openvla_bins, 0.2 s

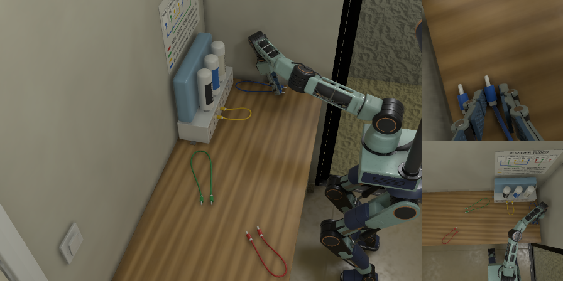R 322 -249 2262, 41 73 55, -36 68 -64, 23. Base. Camera 1472, -6 -70 -71

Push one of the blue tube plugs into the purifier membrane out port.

128 128 128 128 128 128 0 128 128 128
